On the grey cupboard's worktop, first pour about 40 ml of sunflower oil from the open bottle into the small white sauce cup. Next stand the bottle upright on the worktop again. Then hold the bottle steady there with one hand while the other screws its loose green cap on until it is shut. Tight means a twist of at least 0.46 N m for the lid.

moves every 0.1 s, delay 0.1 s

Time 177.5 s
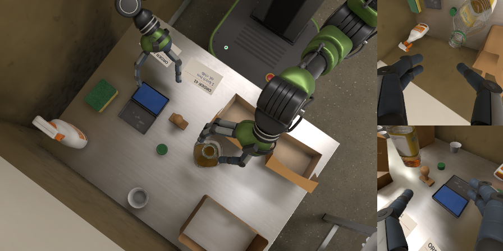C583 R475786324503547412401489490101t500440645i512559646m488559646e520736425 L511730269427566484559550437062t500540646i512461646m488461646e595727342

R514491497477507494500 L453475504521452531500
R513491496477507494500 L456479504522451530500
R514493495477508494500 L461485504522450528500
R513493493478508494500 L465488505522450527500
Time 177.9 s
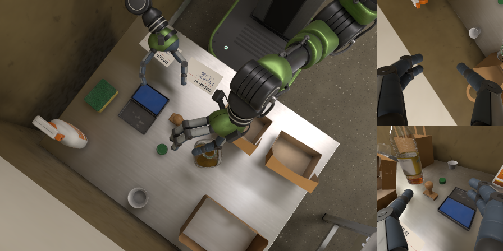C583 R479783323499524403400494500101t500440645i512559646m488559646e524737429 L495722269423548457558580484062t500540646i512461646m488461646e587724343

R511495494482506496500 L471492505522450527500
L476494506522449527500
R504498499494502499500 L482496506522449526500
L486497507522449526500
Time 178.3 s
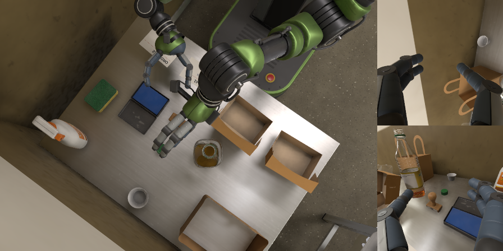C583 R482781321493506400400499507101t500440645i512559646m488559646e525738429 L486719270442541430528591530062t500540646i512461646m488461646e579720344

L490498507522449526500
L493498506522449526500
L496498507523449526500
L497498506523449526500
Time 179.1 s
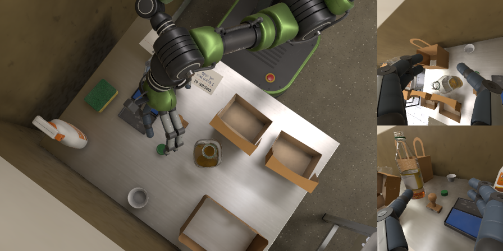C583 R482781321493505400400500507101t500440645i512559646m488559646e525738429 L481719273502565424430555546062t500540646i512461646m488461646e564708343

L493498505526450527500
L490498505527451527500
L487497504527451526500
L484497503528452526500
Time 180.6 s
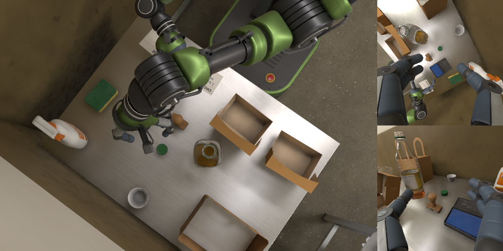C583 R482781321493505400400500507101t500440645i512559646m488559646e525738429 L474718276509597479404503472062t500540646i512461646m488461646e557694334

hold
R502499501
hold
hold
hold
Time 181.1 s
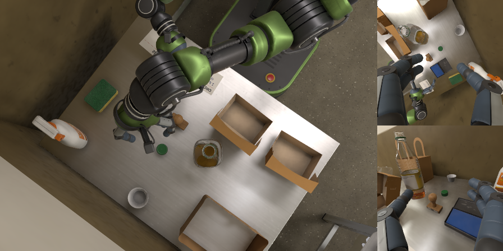C583 R482781321493505400400500507101t500440645i512559646m488559646e526738429 L475719276509597479404503472062t500540646i512461646m488461646e557694334

hold
L502500501
L502502501
Re500505500 L502504501e499503499
Re502508501 L502506500e499506499
Re503512502 L502508500e499508499
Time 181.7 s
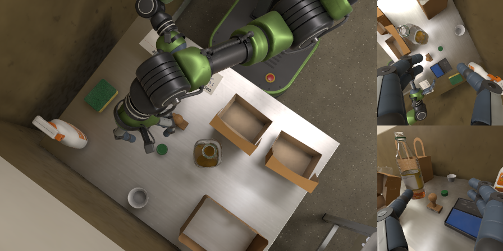C583 R482781321493505400400500507101t500440645i512559646m488559646e526738430 L475719276509597479404503472062t500540646i512461646m488461646e557695334

R501498500e503513503 L501509500e499509499
Re503514503 L501511501e499511499
Re504515503 L501514501e499513499
Re504517504 L502516501e499515499
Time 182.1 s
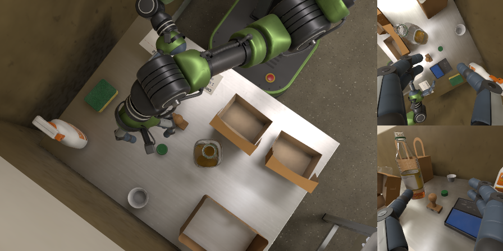C583 R482781321493505400400500507101t500440645i512559646m488559646e527742431 L475723276509597479404503472062t500540646i512461646m488461646e557698334

Re504519504 L502517500e500517499
Re504521504 L502519500e499518499
R501498500e504522504 L502520500e499520499
Re504524504 L502522501e499521499
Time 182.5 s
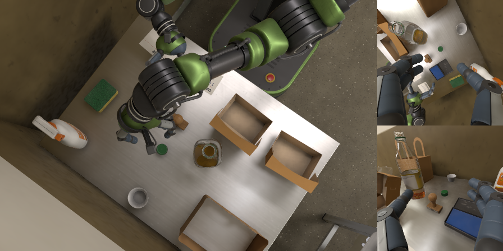C583 R482781321493505400400500507101t500440645i512559646m488559646e529748432 L475729276509597479404503472062t500540646i512461646m488461646e557703334

Re504525504 L502523501e499523499
Re504526504 L502525501e499524499
Re503527503 L502526501e499525499
Re503528503 L502527500e499526499
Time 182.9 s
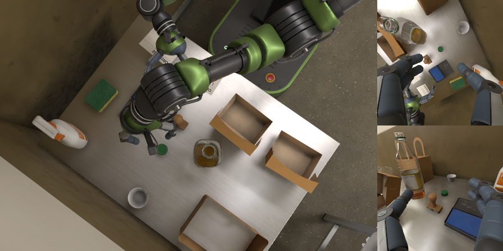C583 R482780321493505400400500507101t500440645i512559646m488559646e531755434 L475736276509597479404503472062t500540646i512461646m488461646e557711334

Re503529502 L501528500e499527499
Re502529502 L501529500e499528499
Re502529501 L501529500e500528499
Re501529501 L502530501e500528500
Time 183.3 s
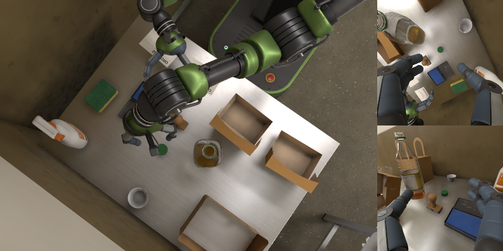C583 R482780321493505400400500507101t500440645i512559646m488559646e532764435 L475746276509597479404503472062t500540646i512461646m488461646e557720334

Re500529500 L502531501e500529500
Re500529500 L502531501e500529500
Re499529499 L502531500e500529500
Re499529499 L502531500e500528499
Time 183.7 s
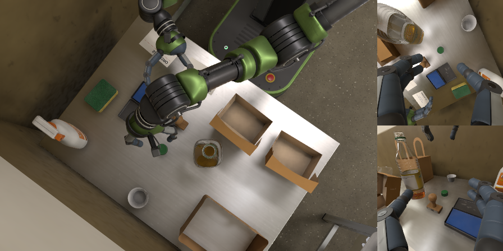C583 R482780321493505400400500507101t500440645i512559646m488559646e533773436 L475756276509597479404503472062t500540646i512461646m488461646e557729334

Re498529498 L502529500e500528499
Re498529498 L501529501e500528499
Re497529497 L501528501e499528499
Re496529497 L501528501e499528499
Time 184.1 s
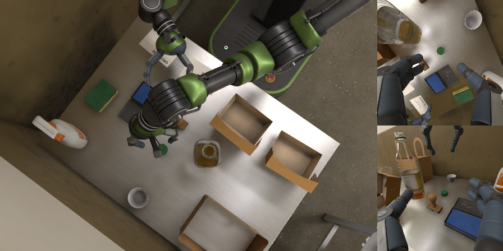C583 R482780321493505400400500507101t500440645i512559646m488559646e533782436 L475765276509597479404503472062t500540646i512461646m488461646e557739334

Re496529496 L502528500e499528499
Re495529496 L502528500e499528499
Re495529495 L502528500e499528499
Re494529495 L501527501e499528499
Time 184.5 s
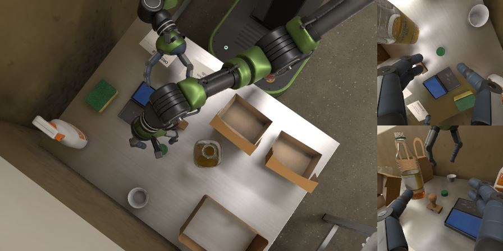C583 R482780321493505400400500507101t500440645i512559646m488559646e532792435 L475774276509597479404503472062t500540646i512461646m488461646e557748334

Re494529494 L501527501e499527499
Re493528494 L501526501e499527499
Re493528493 L502525500e499526499
Re492527493 L502524500e499526499
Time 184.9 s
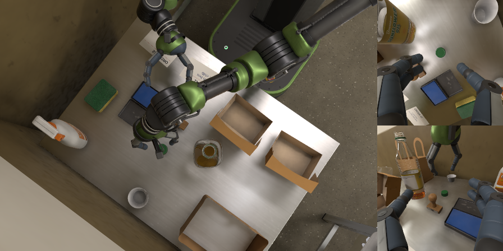C583 R482780321493505400400500507101t500440645i512559646m488559646e530801434 L475783276509597479404503472062t500540646i512461646m488461646e557757334

Re492527493 L502522500e499525499
Re492524493 L501521500e499523499
Re493521493 L501519501e499520499
Re493518494 L501518501e499518499
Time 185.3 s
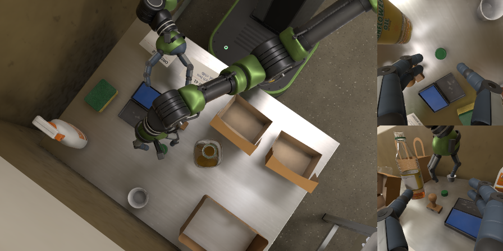C583 R482780321493505400400500507101t500440645i512559646m488559646e528809432 L475791276509597479404503472062t500540646i512461646m488461646e557765334

R502500501e494516494 L501516501e500516499
Re495514495 L502515500e500514499
Re495512495 L502513500e500512499
R501500500 L502511500e500510499
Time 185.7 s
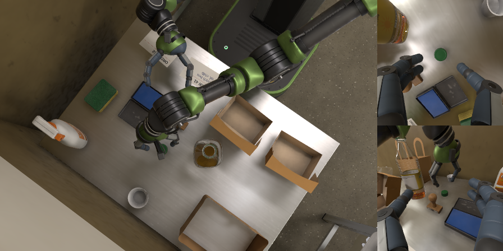C583 R482780321493505400400500507101t500440645i512559646m488559646e526815430 L475796276509597479404503472062t500540646i512461646m488461646e557771334

L501509500e500508499
L501507501e500506499
L501505501e499504499
hold
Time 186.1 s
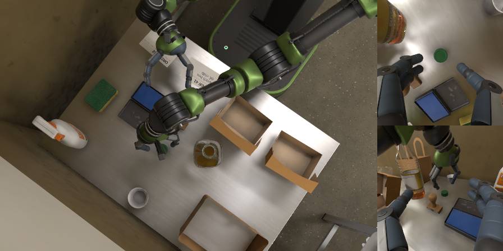C583 R482780321493505400400500507101t500440645i512559646m488559646e525818429 L475799276509597479404503472062t500540646i512461646m488461646e557774334

hold
hold
L502501500t500499500i500501500m500501500
L502511498t500495500i500505500m500505500
L502522496
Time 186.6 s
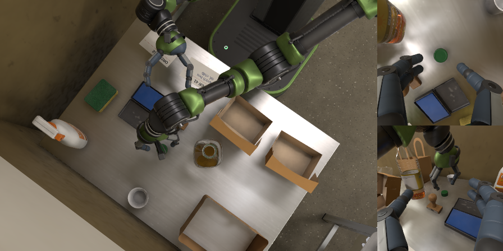C583 R482780321493505400400500507101t500440645i512559646m488559646e525818429 L475799276509597479404503472062t500540646i512461646m488461646e557775334

L503528495t500495500i500505500m500505500
L503527495t500495500i500505500m500505500
L503521496t500495500i500505500m500505500
L502517497t500495500i500505500m500505500
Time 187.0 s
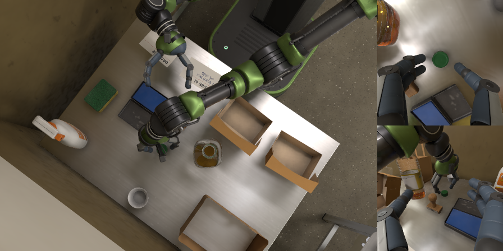C583 R482780321493505400400500507101t500440645i512559646m488559646e525818429 L475807275509597479404503472051t500534646i512467646m488467646e558777334

L502511498t500495500i500505500m500505500
L502506499t500495500i500505500m500505500
Lt500495500i500505500m500505500
L501501501t500495500i500505500m500505500
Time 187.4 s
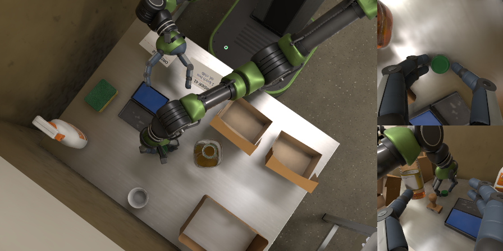C583 R482780321493505400400500507101t500440645i512559646m488559646e525818429 L475811274509597479404503472039t500528646i512472646m488472646e559778334

Lt500495500i500505500m500505500
Lt500494500i500505500m500504500
Lt500498499i500501500m500501500
Lt500495498i500503499m500502499
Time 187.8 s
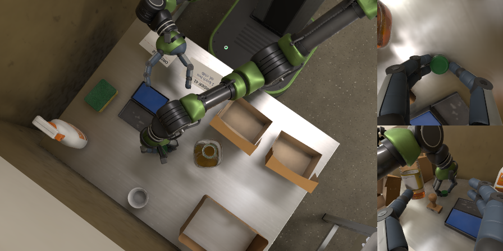C583 R482780321493505400400500507101t500440645i512559646m488559646e525818429 L475811274509597479404503472031t500524646i512476647m488476647e559778334

Lt500492497i500505498m500505498
Lt500491497i500507498m500507498
hold
L501499500
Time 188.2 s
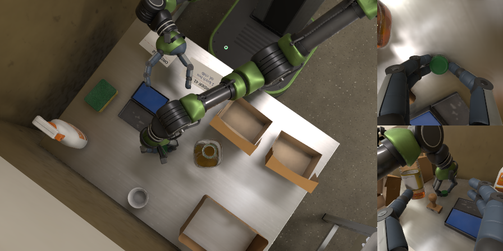C583 R482781321493505400400500507101t500440645i512559646m488559646e525818429 L475812274509597479404503472029t500523645i512476646m488477646e559778334

Li500507498
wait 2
R506497489501494500500 L501488500500500501500
R511494477501489501500 L500475500500502503500
R515490466502484501500 L499457497501505507500
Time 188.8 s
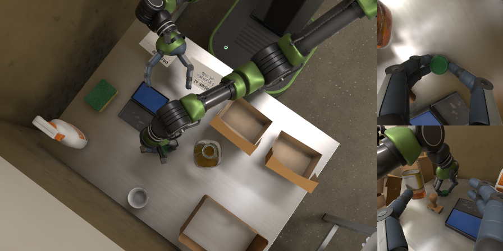C583 R483780319495506400400500505101t500440645i512559646m488559646e525818428 L475810274508597479404502472029t500523645i512476646m488477646e559778334

R516488462502483501500 L497445495501508511500
R516485462502483500500 L497437491501510516500
R516483462502484500500 L497433487501511519500
R515482463502484500500 L499432483502511521500
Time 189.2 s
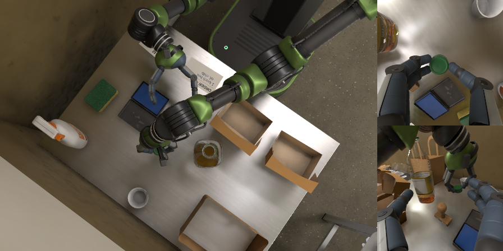C583 R488777308513507401401500487101t500440645i512559646m488559647e516815418 L474794272495598480403491480029t500523645i512476646m488477646e559776332

R515482462502483500500 L502434477502511521500
R515483463502482500500 L506439470503510522500
R515485464502480500500 L510444462503510522500
R515489468501479501500 L516453453503510523500
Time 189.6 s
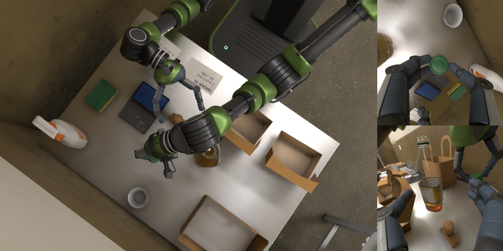C583 R493772296531509405405500469101t500440645i512559647m488559647e507808404 L473774265470594484406469490029t500523645i512476646m488477646e562773324

R515494472501479501500 L521462447502511523500
R517501473501481501500 L526473442502512523500
R519505475501484501500 L527481442502512521500
R516506481 L522488457501508516500
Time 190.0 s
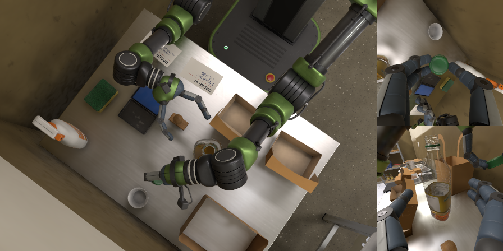C583 R498771286551511415414500448101t500440645i512559647m488559647e501798391 L479762248447585491415447501029t500523645i512476646m488477646e570768312

R510503490 L513493475
R504501497500498500500 L506496492500502504500
hold
R500499502 L500499502
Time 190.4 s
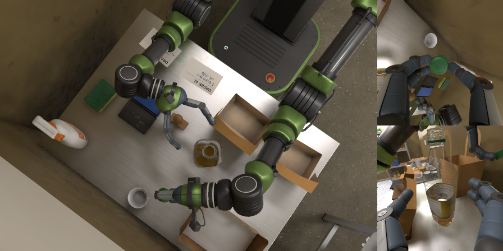C583 R501772282557511419418500443101t500440645i512559647m488559647e500794386 L483760239438578495422438505029t500523645i512476646m488477646e576765305

hold
hold
hold
hold
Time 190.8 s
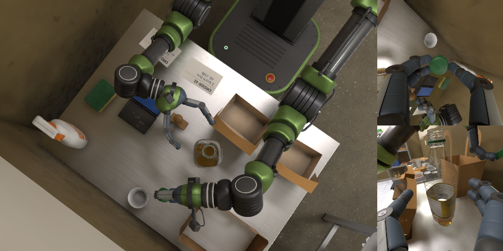C583 R501772283557511419418500442101t500440645i512559647m488559647e500794386 L483760239438578496421438505029t500523645i512476646m488477646e576765305

R500499502 L500499502
L500499503
R500499502
L500499502
hold
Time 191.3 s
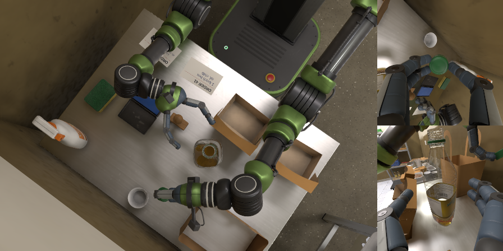C583 R501772283557511419418500442101t500440645i512559647m488559647e500794386 L482760240438578496421438505029t500523645i512476646m488477646e576765305

hold
R509501491t500505500i500495500m500495500
R516503481
R521503474t500506500i500495500m500495500
R520503475t500506500i500495500m500495500
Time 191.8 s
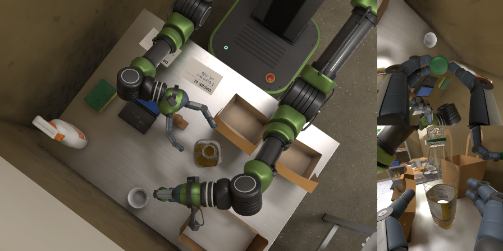C583 R503772280557511419418500442094t500444645i512555646m488555646e501794385 L482760240438578495421438505029t500523645i512476646m488477646e576765305

R517502478t500506500i500495500m500495500
R514502483t500506500i500495500m500495500
R511501486t500506500i500495500m500495500
R509501490t500506500i500495500m500495500
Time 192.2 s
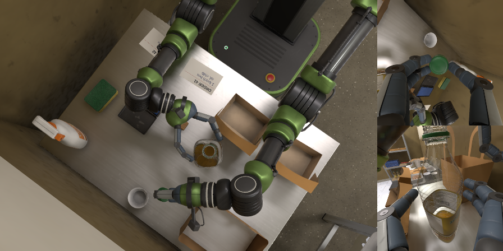C583 R509773272557511419418500442082t500451645i512550646m488550646e503791381 L482760240438578496421438505029t500523645i512476646m488477646e576765305

R506500493t500506500i500499500m500495500
R505500496i500496500
Rt500517499i500486500m500487500
Rt500527495i500477498m500478498
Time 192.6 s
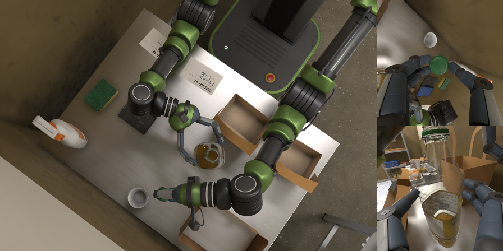C583 R510773270557511419418500442077t500454645i512549646m488548646e504790379 L482760240438578496421438505029t500523645i512476646m488477646e576765305

R501501500t500531493i500474497m500474497 Lt500493499i500508498
Rt500531493i500473497m500473497
Ri500472496m500472496
hold
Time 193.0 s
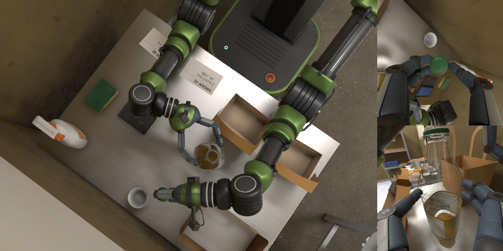C583 R511774269557511419418500443069t500459644i512546647m488545647e504790379 L482760240438578496421438505029t500523646i512477646m488477646e576765305

R499499501501501501500
R495491501502503503500
R489482500503506506500
R478476500504512512500
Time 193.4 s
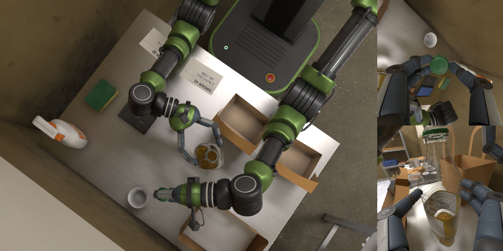C583 R510773269556513418417499444068t500459644i512545646m488544647e504790379 L482760240438578496421438505029t500523646i512477646m488477646e576765305

R469475501506517518500
R462480503508522522500
R459486505508524524500
R458491507508526524500
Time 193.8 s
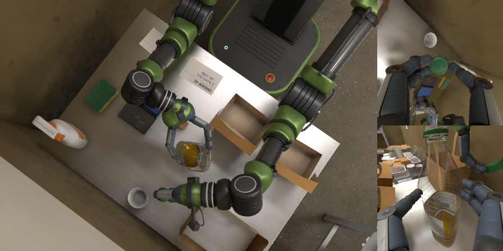C583 R500767269536528411410487459068t500459644i512545646m488544647e502789378 L482760240438578496421438505029t500523646i512477646m488477646e576765305

R458496509508526525500
R459499510508526525500
R461502510508525526500
R462505509508525526500
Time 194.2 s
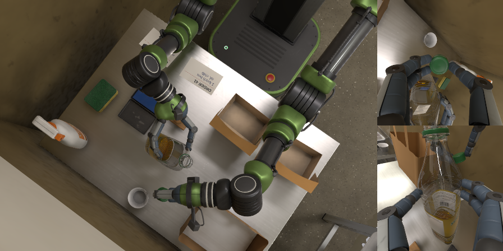C583 R484767271497542409409461485068t500459644i512545646m488544647e503790379 L482760240438578496421438505029t500523646i512477646m488477646e576765305

R463508508508524526500
R464510507508524526500
R464513505509524527500
R465516501510523527500
